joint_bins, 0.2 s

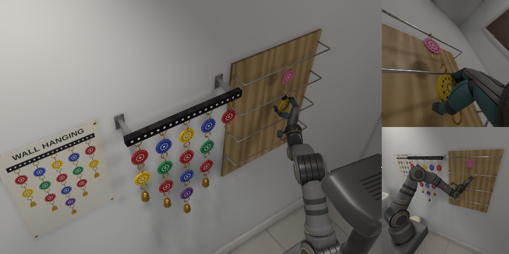R joints 13 33 -25 105 1 -68 69, 586 -296 1177, 100 0 0, 0 -76 64, 36, tips 12 13 104, 18 64 105, 3 59 105. Torso joints 565. Base. Camera -203 653 2167, 60 -40 -69, -55 -84 1

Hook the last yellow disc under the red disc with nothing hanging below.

129 111 124 154 119 117 129 66 128 128 128 128 128 128 128 128 128 128 128 128 128
